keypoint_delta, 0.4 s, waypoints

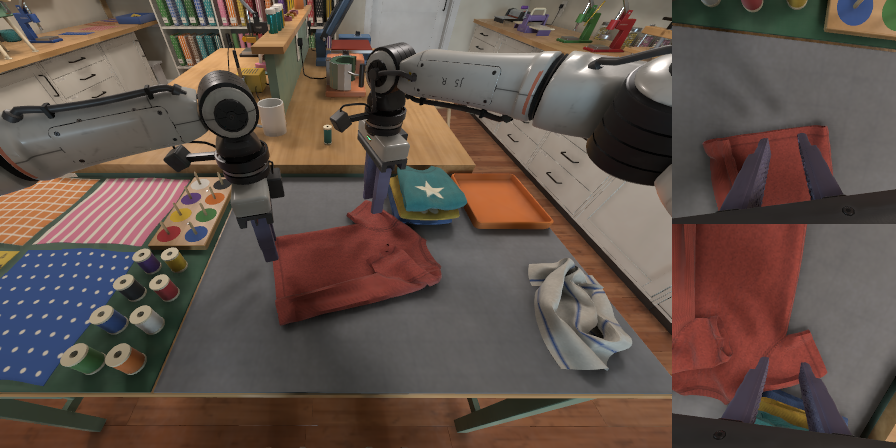R 83 366 430, 0 100 -1, -26 1 96, 41. L -126 371 304, 0 100 0, -25 0 97, 37. Base. Head 0 46. Camera 1257, 0 72 70, 100 0 0

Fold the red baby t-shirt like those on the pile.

R500500500 L500500500 B535500500 E500501
